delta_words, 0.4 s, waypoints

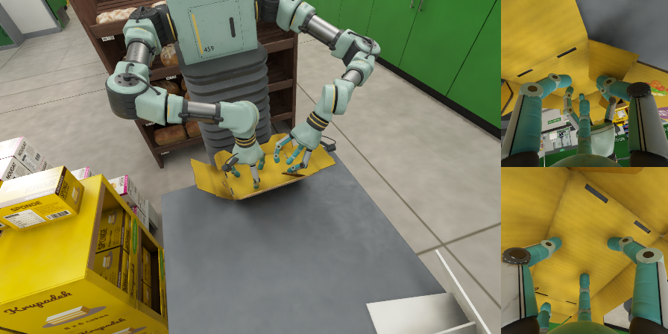R -63 623 546, 0 100 1, -33 -1 95, 76, tips 0 -46 147, 39 23 146, -40 23 146. L 54 586 554, -56 80 -19, 40 6 -91, 43, tips 0 29 147, 26 -15 147, -26 -15 147. Base. Camera 640, -8 73 68, 99 10 0

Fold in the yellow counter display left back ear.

R left 1 down 16 tipaway 0 open 7t500500500i501497501m488500501 L right 27 up 19 away 20 tipaway 11 ccw 14 tipright 1 open 2t500502500i500500500m500500500 B500500500
